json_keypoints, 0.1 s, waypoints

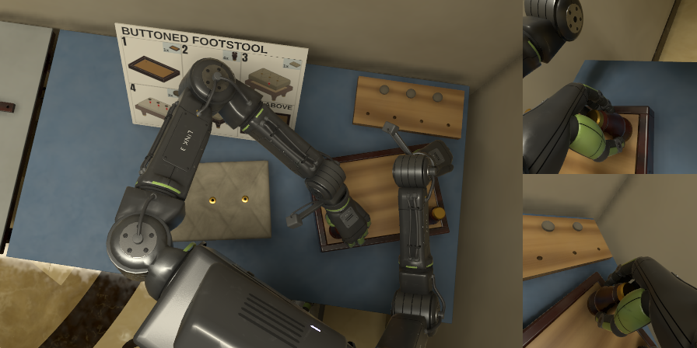R 547 -141 79, 0 0 -100, 89 -46 -1, 37, tips 15 21 124, 22 73 126, 4 73 126, -12 67 122, -28 69 109. L 296 -65 81, 0 2 -100, 25 97 2, 38, tips 16 -22 124, 21 -75 125, 3 -74 125, -12 -68 122, -27 -71 109. Base. Camera 129 47 1236, 15 10 -98, 55 -83 0
{"right": {"points": [547.7, -141.5, 198.5, 521.7, -128.0, 78.7, 572.6, -154.2, 78.4], "thumb": [15.0, 20.7, 124.2], "index": [22.0, 72.9, 125.6], "middle": [4.2, 72.9, 125.8], "ring": [-12.1, 67.0, 122.0], "little": [-27.6, 69.0, 108.9]}, "left": {"points": [295.7, -66.8, 201.4, 302.9, -36.8, 81.9, 288.7, -92.9, 81.0], "thumb": [15.8, -21.6, 124.4], "index": [20.8, -74.6, 125.3], "middle": [3.1, -74.4, 125.3], "ring": [-12.0, -68.5, 121.9], "little": [-27.2, -70.7, 108.9]}, "base": [0.0, 0.0, 0.000]}

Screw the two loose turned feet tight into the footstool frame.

{"right": {"points": [547.6, -141.2, 202.6, 535.2, -124.2, 82.5, 561.9, -158.2, 82.7], "thumb": [16.0, 27.9, 123.3], "index": [20.9, 68.0, 124.8], "middle": [4.1, 70.5, 124.9], "ring": [-12.1, 66.9, 122.0], "little": [-27.5, 68.8, 108.9]}, "left": {"points": [294.8, -67.7, 201.0, 308.4, -49.2, 81.2, 280.6, -83.3, 80.8], "thumb": [15.5, -33.0, 122.0], "index": [21.0, -68.1, 124.4], "middle": [3.8, -69.8, 124.4], "ring": [-12.0, -68.4, 121.9], "little": [-27.1, -71.2, 108.9]}, "base": [0.0, -0.6, 0.000]}
